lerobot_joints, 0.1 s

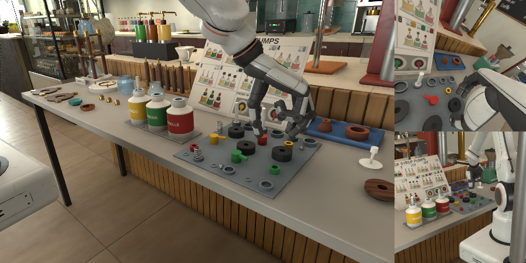R joints 34 26 105 -46 20 50, 592 -384 73, 0 1 -100, 60 -80 -1, 57, tips 21 27 177, 34 105 178, 9 106 178, -14 57 94, -30 55 85. Torso joints 472. Base. Camera 19 -576 338, 73 55 -41, 59 -81 -4
{"j1.pos": 33.8, "j2.pos": 26.0, "j3.pos": 105.4, "j4.pos": -45.6, "j5.pos": 20.5, "j6.pos": 49.9, "grip.pos": 42, "thumb_x.pos": 21.1, "thumb_y.pos": 27.2, "thumb_z.pos": 176.7, "index_x.pos": 33.9, "index_y.pos": 105.4, "index_z.pos": 178.4, "middle_x.pos": 9.2, "middle_y.pos": 105.5, "middle_z.pos": 177.8, "ring_x.pos": -13.9, "ring_y.pos": 57.2, "ring_z.pos": 93.6, "little_x.pos": -30.4, "little_y.pos": 55.2, "little_z.pos": 84.5, "t1.pos": 472.0, "forward.pos": 0.0, "left.pos": 0.0, "turn_left.pos": 0.0}

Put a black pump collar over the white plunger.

{"j1.pos": 35.1, "j2.pos": 28.8, "j3.pos": 104.2, "j4.pos": -49.9, "j5.pos": 18.0, "j6.pos": 54.6, "grip.pos": 42, "thumb_x.pos": 21.2, "thumb_y.pos": 26.9, "thumb_z.pos": 176.7, "index_x.pos": 33.9, "index_y.pos": 105.4, "index_z.pos": 178.4, "middle_x.pos": 9.2, "middle_y.pos": 105.5, "middle_z.pos": 177.8, "ring_x.pos": -13.9, "ring_y.pos": 57.2, "ring_z.pos": 93.4, "little_x.pos": -29.5, "little_y.pos": 55.5, "little_z.pos": 84.0, "t1.pos": 472.0, "forward.pos": 0.0, "left.pos": 0.0, "turn_left.pos": 0.0}
